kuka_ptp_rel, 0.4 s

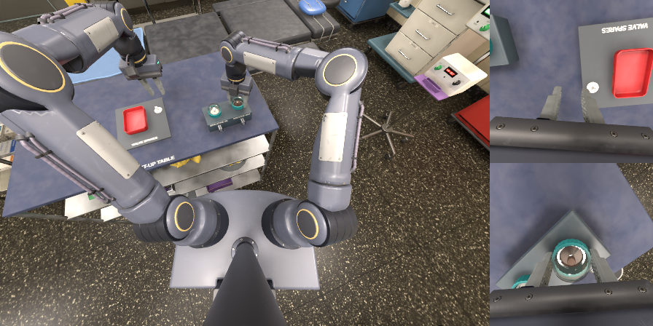R joints -11 60 37 66 -49 80 -111, 539 35 78, 0 0 -100, -28 -96 0, 54. L joints 4 27 -5 75 -18 75 5, 518 337 155, 0 0 -100, -17 99 0, 30. Torso joints 506. Base. Camera 33 1 616, 39 0 -92, 1 -100 0

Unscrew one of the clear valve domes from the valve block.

R: PTP_REL {A1 2.48, A2 1.70, A3 5.91, A4 0.28, A5 -4.78, A6 2.30, A7 -44.02}
R: GRIP(44.2)
